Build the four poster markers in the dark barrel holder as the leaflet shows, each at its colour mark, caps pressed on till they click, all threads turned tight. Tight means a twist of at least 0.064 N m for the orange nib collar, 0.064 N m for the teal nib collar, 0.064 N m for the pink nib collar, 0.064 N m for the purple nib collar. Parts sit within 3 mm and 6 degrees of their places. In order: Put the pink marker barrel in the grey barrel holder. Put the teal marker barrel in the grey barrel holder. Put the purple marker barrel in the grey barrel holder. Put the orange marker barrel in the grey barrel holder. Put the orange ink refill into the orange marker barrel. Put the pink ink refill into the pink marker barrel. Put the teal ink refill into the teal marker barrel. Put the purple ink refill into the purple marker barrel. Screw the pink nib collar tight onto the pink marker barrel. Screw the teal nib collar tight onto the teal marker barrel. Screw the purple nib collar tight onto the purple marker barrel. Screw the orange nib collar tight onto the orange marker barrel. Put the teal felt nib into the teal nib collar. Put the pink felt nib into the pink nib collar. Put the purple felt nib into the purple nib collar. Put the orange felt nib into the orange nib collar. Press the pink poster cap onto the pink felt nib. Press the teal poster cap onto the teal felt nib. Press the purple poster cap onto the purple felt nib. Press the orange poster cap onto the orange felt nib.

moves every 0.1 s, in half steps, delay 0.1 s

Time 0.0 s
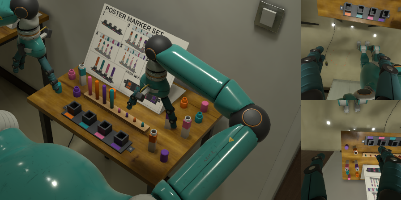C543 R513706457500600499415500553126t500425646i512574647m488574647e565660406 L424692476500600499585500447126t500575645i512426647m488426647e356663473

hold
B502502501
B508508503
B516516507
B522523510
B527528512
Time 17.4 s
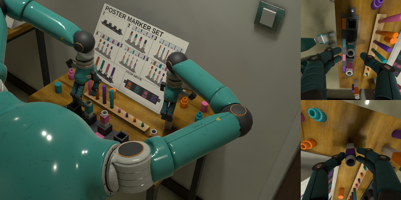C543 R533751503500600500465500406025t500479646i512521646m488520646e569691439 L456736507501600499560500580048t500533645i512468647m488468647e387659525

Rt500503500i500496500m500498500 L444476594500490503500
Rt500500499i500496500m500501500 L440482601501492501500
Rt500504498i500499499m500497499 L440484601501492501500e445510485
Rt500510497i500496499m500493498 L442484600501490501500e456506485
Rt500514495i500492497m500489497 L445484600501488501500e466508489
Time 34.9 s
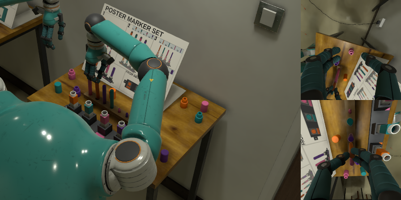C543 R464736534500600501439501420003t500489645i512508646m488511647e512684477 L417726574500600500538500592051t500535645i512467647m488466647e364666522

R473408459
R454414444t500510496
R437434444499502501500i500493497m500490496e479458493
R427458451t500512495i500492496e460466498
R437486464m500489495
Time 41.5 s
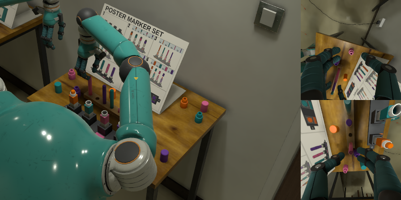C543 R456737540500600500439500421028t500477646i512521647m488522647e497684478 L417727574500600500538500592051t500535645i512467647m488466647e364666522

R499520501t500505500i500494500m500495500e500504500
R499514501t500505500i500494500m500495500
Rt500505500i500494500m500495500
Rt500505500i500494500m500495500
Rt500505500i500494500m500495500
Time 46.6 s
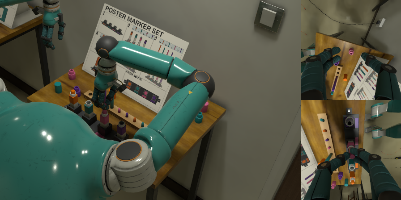C543 R475735493496600499439497421002t500489645i512506646m488511646e545684464 L417727574500600500538500592051t500535645i512467647m488466647e364666522

R500520500e499512501
R500510500e500504500
R500502500e501496499
Re500500500
R500502500
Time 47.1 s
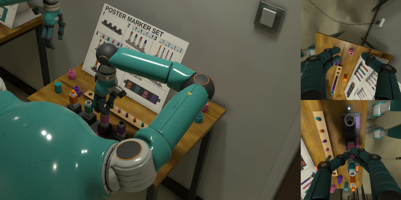C543 R475740493496600499439497421002t500489645i512505646m488511646e545685464 L417727574500600500538500592051t500535645i512467647m488466647e364666522

Rt500508497i500498499m500491497
Rt500503499i500499500m500497499
Rt500499500i500501500m500501500
Rt500498500i500502500m500502500
Rt500497500i500504500m500503500
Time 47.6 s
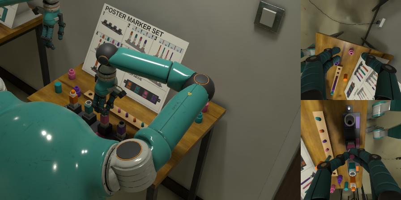C543 R475740493496600499439497421004t500488645i512506646m488512647e545685464 L417727574500600500538500592051t500535645i512467647m488466647e364666522

Rt500496500i500505500m500505500
Rt500491500i500517501m500511500
Ri500519501m500512500
Ri500518501m500507500
Ri500506500m500501500
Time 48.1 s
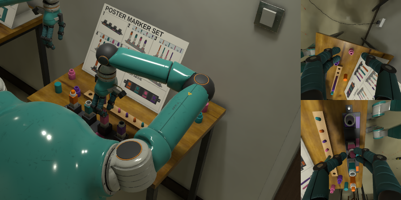C543 R475740493496600499439497421023t500480645i512518646m488522646e545685464 L417727574500600500538500592051t500535645i512467647m488466647e364666522

Ri500498500m500498500
hold
Rm500498500
hold
hold
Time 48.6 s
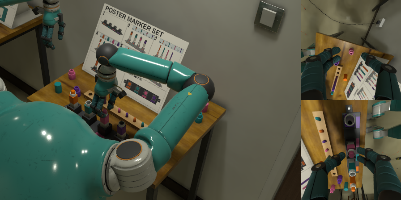C543 R475740493496600499439497421027t500478645i512522646m488522646e545685464 L417727574500600500538500592051t500535645i512467647m488466647e364666522

R500484500t500496500i500503500m500503500
R500468503m500504500
R502460516
R505460535500500497500
R509474568
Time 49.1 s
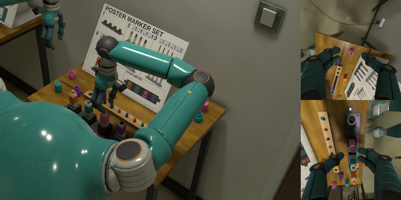C543 R475733496497600500439497421034t500474645i512525647m488525646e544683464 L417726574500600500538500592051t500535645i512467647m488466647e364666522

R511488595500500497500
R511504595501500496500
R507514579503500494500
R506520559
R505520541
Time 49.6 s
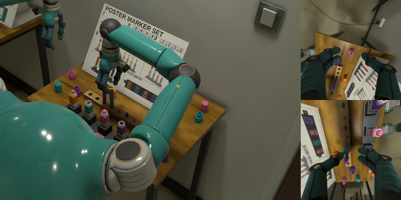C543 R478733518500600499439500420034t500474645i512525647m488525646e534682470 L417727574500600500538500592051t500535645i512467647m488466647e364666522

R503514520
hold
hold
hold
R503512503t500504500i500496500m500496500
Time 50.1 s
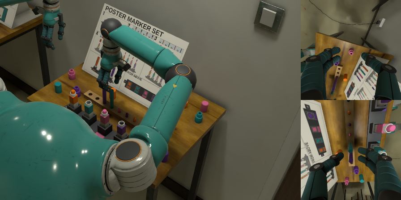C543 R478735522500600500439500420034t500474645i512525647m488525646e532683471 L417726574500600500538500592051t500535645i512467647m488466647e364666522

R504524504t500505500i500495500e504508499
R503528503m500496500e504510499
R501526501t500505500i500495500m500496500e504514499
R499522501t500505500i500495500m500496500e499510501
R499512501i500495500m500496500
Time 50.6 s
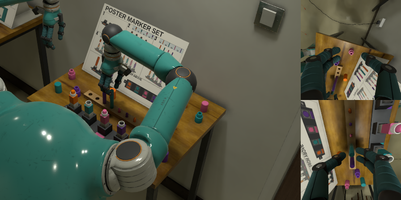C543 R479741523500600500439500420023t500480645i512519647m488520646e532686471 L417726574500600500538500592051t500535645i512467647m488466647e364666522

R500506500t500505500i500495500m500496500
Rt500504500i500495500m500496500
Rt500504500i500495500m500496500
Rt500504500i500495500m500496500
Rt500504500i500495500m500496500
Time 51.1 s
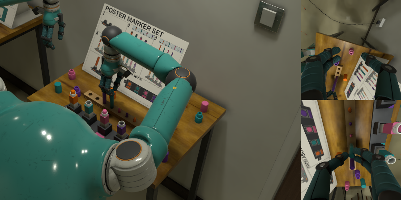C543 R479742523500600500439500420010t500487645i512512647m488514646e532687472 L417727574500600500538500592051t500535645i512467647m488466647e364666522

Rt500505500i500495500m500495500
Rt500499500i500494500m500501500
Rt500502499i500498499m500498499
Rt500507497i500496498m500495498
Rt500510496i500494497m500493498
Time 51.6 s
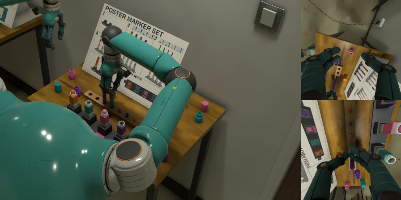C543 R479742523500600500439500421006t500488646i512508647m488513647e532687471 L417727574500600500538500592051t500535645i512467647m488466647e364666522

Ri500494497
Ri500494497m500493498
Rm500492497
Rt500508497
hold
R500496500t500509496
R500480500m500491496
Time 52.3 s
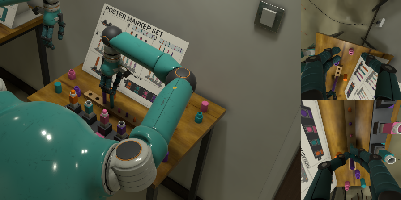C543 R479742523500600500439500421003t500490645i512506646m488512647e532687472 L417727574500600500538500592051t500535645i512467647m488466647e364666522

R500460500
R496436493
R486416483t500509496i500495498m500490496
R466408466499500501500
R449412450t500510496e482446496 Le499500499
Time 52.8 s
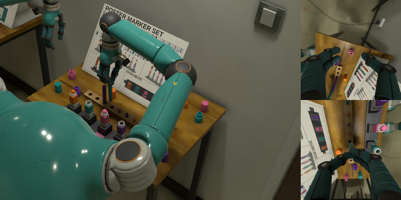C543 R477726520500600500439500421002t500490645i512506646m488512646e531680471 L417727574500600500538500592051t500535645i512467647m488466647e364666522

R437434441e476454499
R434458441t500511495m500489496e473468502
R446486455
R460504469
R480508486
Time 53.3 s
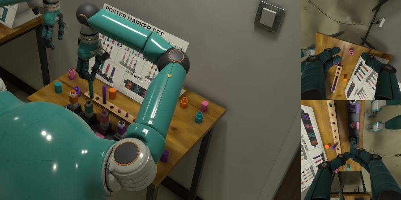C543 R461714506500600500439500421002t500490645i512506646m488513646e525670471 L417726574500600500538500592051t500535645i512467647m488466647e364666522

R494504497
R500502500
hold
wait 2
R501504501500500503500
R503510503500500506500
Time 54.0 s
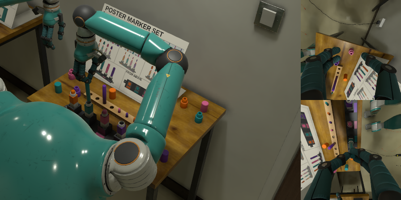C543 R459714505500600500439499421002t500491645i512506646m488513646e524670472 L417727574500600500538500592051t500535645i512467647m488466647e364666522

R503512503500500506500m500488495
R501510501
R501510501
R500512500
R500512500
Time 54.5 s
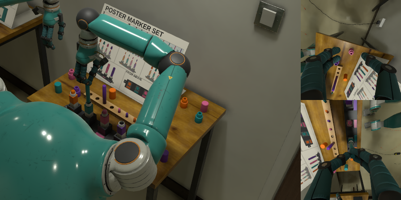C543 R460717506496600500439497421002t500490645i512506646m488512646e526673472 L417727574500600500538500592051t500535645i512467647m488466647e364666522

R500510500
R500510500
R500510500
R500506500
hold
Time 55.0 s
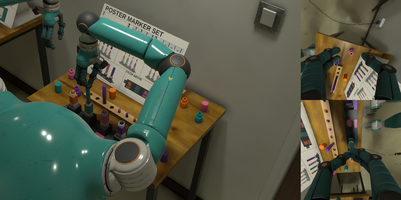C543 R460720506496600500439498421002t500490645i512506646m488512646e526675472 L417727574500600500538500592051t500535645i512467647m488466647e364666522

Ri500496499m500487495
hold
R500504500
R500520500499500501500
R499538501
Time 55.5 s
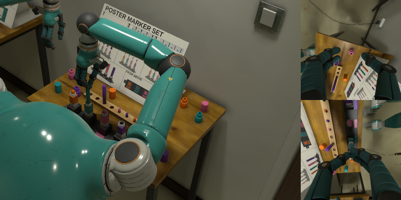C543 R460721506496600500439498421002t500490645i512506646m488512646e526675472 L417727574500600500538500592051t500535645i512467647m488466647e364666522

R499552501
R500560500e506530503
R500556500e503526503
R500548500e504524501
R500534500
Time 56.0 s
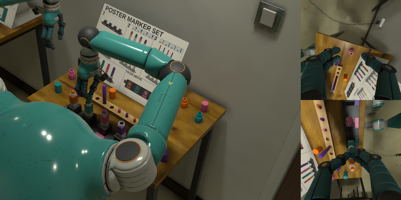C543 R460735506496600499439497421002t500490645i512506646m488512646e528682473 L417726574500600500538500592051t500535645i512467647m488466647e364666522

R500518500
R500508500
hold
hold
Rt500507497i500498499m500491496
Rt500502499i500499500m500497499
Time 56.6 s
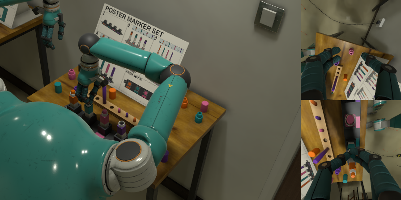C543 R460740506496600499439497421002t500490645i512506646m488512646e528685473 L417726574500600500538500592051t500535645i512467647m488466647e364666522

Rt500499500i500501500m500501500
Rt500498500i500503500m500502500
Rt500497500i500504500m500503500
Rt500496500i500506501m500504500
Rt500490500i500516501m500511500
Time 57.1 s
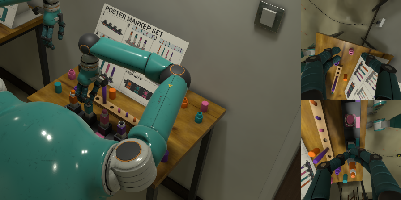C543 R460740506496600499439497421007t500488645i512507646m488515647e528685473 L417727574500600500538500592051t500535645i512467647m488466647e364666522

Ri500518500m500511499
Ri500518500m500509499
Ri500506500m500500499
Rt500499500i500499500m500496500
Ri500496501
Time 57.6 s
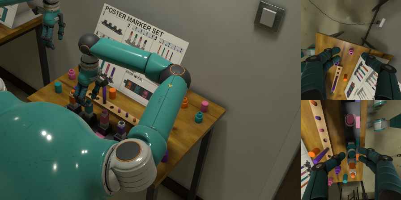C543 R460740506496600499439497421031t500478645i512526646m488526646e528685473 L417727574500600500538500592051t500535645i512467647m488466647e364666522

Rm500497501
hold
Ri500499500
R500496500t500496500i500503500m500503500
R500478500
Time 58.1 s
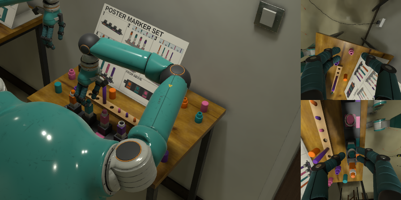C543 R460740506496600499439497421028t500478645i512522647m488522647e528685473 L417727574500600500538500592051t500535645i512467647m488466647e364666522

R503462506
R514458531
R529466559500500497500
R540486579500502494500
R543506584501502493500e476494507
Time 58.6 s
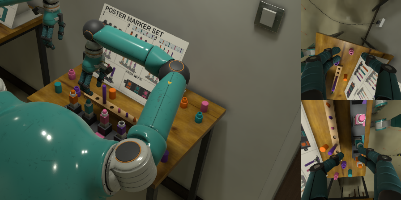C543 R464731515497600499439497421034t500474645i512525647m488525647e527681473 L417726574500600500538500592051t500535645i512467647m488466647e364666522

R535520565
R525522544
R513516521
hold
hold
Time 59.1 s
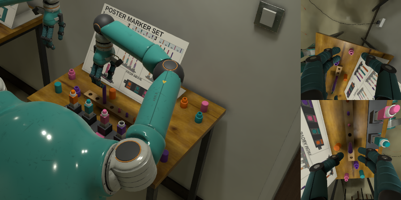C543 R471735528499600499438499421035t500474645i512525647m488525647e523682475 L417727574500600500538501592051t500535645i512467647m488466647e364665522

R500500500
R501504501t500505500i500494500m500495500
R501514504501500499500
R500524506t500505500i500494500m500495500
R499528504t500505500i500494500m500495500
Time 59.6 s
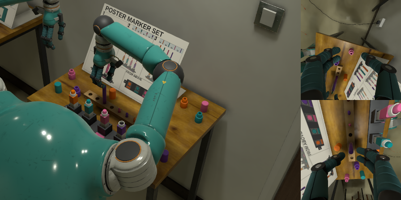C543 R472737528500600500438500421026t500478645i512521647m488521647e523683475 L417727574500600500538500592051t500535645i512467647m488466647e364665522

R500528503t500505500i500494500m500495500
R501520501t500505500i500494500m500495500
R500512500t500505500i500494500m500495500
Rt500505500i500494500m500495500
Rt500505500i500494500m500495500
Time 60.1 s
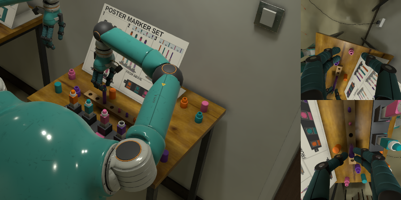C543 R471742529500600500438500421011t500485645i512512647m488514647e523686475 L417727574500600500538500592051t500535645i512467647m488466647e364665522

Rt500505500i500494500m500494500
Rt500501500i500496500m500499500
Rt500505498i500496498m500496498
Rt500509495i500494496m500493496
Rt500511495i500493496m500492496
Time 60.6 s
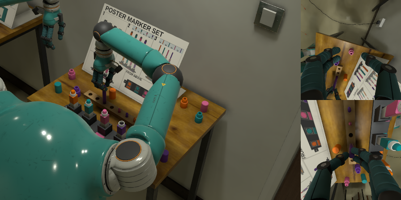C543 R471742529500600500438500421005t500488646i512508647m488511647e523686475 L417727574500600500538500592051t500535645i512467647m488466647e364665522

Rt500508497i500496498m500494498
R500496500t500507497m500493497
R500482500
R501464499i500496498
R504448493t500508496
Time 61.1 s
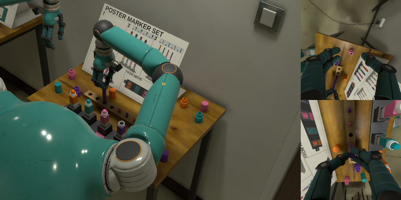C543 R471740529500600500438500421003t500489645i512507646m488511646e522686475 L417727574500600500538500592051t500535645i512467647m488466647e364665522

R507442479i500495498m500492497
R521442447e546462478
R534442419
R541450406500498500500t500509497m500491497
R541452403t500510496i500494497m500490496
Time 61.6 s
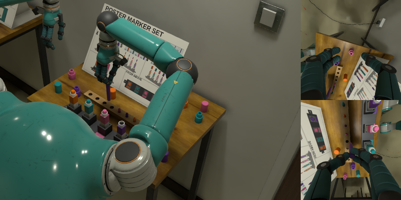C543 R477724515500600501439501421003t500489645i512507646m488511646e532677470 L417727574500600500538501592051t500535645i512467647m488466647e364666522

R540454402
R540456402e560472450
R537472410i500494498m500489496e555476450
R532488422e546488456
R525502440e534502469
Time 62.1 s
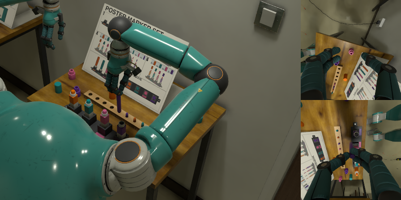C543 R487714489500600502439501421002t500490645i512506646m488511647e551670457 L417726574500600500538500592051t500535645i512467647m488466647e364665522

R517508460
R508506480
R503504494
hold
hold
hold
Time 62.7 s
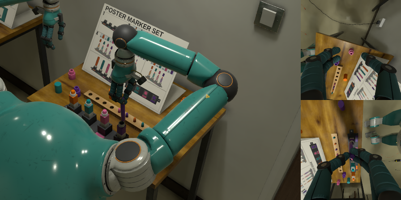C543 R490715482500600500439500421002t500489645i512506646m488511647e556671451 L417727574500600500538500592051t500535645i512467647m488466647e364666522

R500504500499500501500
R499508499499500504500
R499510499497500506500
R500510500497500506500
R500512500499500504500
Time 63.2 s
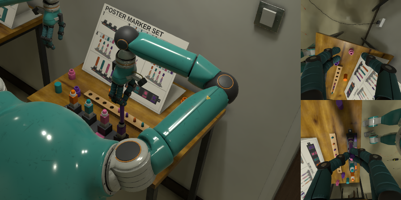C543 R490716482497600499439497421002t500489645i512506646m488511647e557673451 L417727574500600500538500592051t500535645i512467647m488466647e364666522

R500512500i500496498m500489495
R500510500
R500510500
R500512500
R500512500
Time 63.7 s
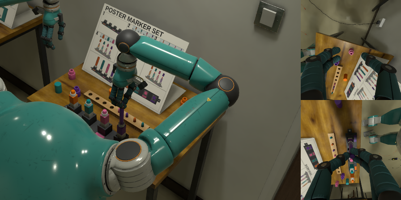C543 R490720482496600498439496421002t500489645i512506646m488511646e558675451 L417727574500600500538500592051t500535645i512467647m488466647e364666522

R500510500
R500506500
hold
hold
R500518500
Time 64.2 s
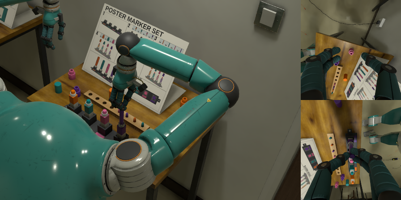C543 R490721482496600498439496421002t500489645i512506646m488511646e558676451 L417727574500600500538500592051t500535645i512467647m488466647e364666522

R500538500
R500552500
R499556501
R499554501e506526500
R500548500e504520499
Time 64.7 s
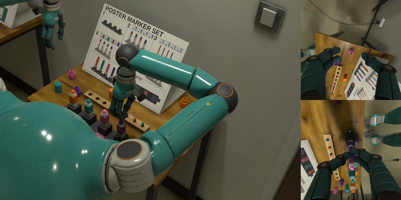C543 R490733482496600498439496421002t500489645i512506646m488511646e559683452 L417727574500600500538500592051t500535645i512467647m488466647e364666522

R500534500
R500520500
R500510500
hold
Rt500510495i500497499
hold
R500500500
hold
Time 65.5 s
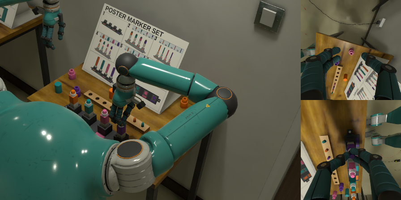C543 R490740482496600498439496421002t500489645i512506645m488511646e560686452 L417727574500600500538500592051t500535645i512467647m488466647e364665522

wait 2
Rt500509496m500490496
Rt500504499i500499500m500496499
Rt500499500i500501500m500501500
Rt500498500i500502500m500502500
Rt500497500i500503500m500503500
Rt500496500i500505500m500504500
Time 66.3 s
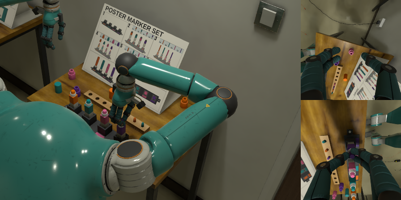C543 R490740482496600498439496421006t500487645i512507646m488513646e560686452 L417727574500600500538500592051t500535645i512467647m488466647e364665522

Rt500491500i500514501m500509500
Ri500516501m500510500
Ri500516501m500505500
Ri500505500
Ri500499500
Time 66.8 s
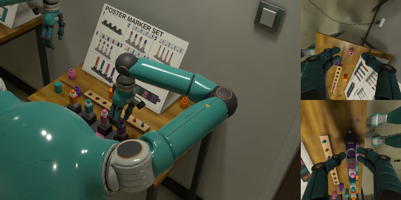C543 R490740482496600498439496421028t500478645i512524646m488522647e560686452 L417727574500600500538500592051t500535645i512467647m488466647e364665522

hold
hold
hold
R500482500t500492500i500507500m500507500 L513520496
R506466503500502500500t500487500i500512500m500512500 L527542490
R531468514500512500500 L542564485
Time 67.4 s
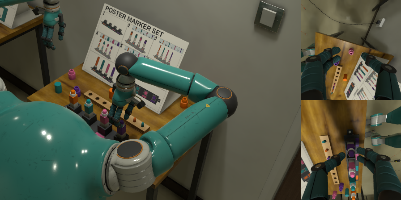C543 R490738482496600498439496421030t500477645i512523646m488523647e559685452 L418728573500600500538501592051t500535645i512467647m488466647e365666522

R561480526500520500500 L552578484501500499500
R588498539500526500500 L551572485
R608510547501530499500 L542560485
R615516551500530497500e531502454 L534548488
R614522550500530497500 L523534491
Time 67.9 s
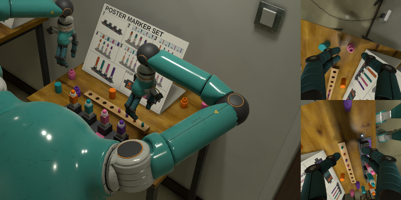C543 R509735490496600500425496434052t500465645i512534646m488534647e567684442 L430747569500600500538500592051t500535645i512467647m488466647e372671526

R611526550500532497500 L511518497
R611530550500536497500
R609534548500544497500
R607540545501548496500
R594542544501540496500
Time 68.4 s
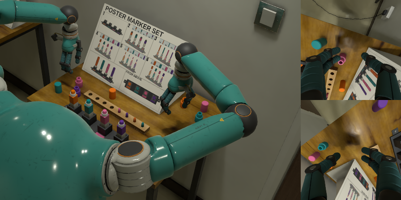C543 R540742503497600499407497464052t500465645i512534646m488534647e571688436 L433751568500600500538500592051t500535645i512467647m488466647e374673528

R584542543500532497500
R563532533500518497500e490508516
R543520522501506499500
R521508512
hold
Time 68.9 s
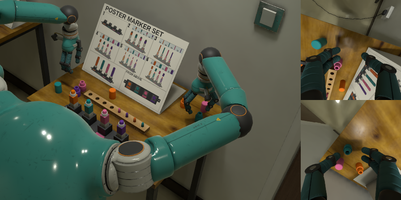C543 R561752513499600500401499487052t500465645i512534646m488534647e569691439 L433751568500600500538500592051t500535645i512467647m488466647e374673528

hold
hold
L510498484500532500500e501494499
L519494471500564500500e500490497
L519492471500576500500
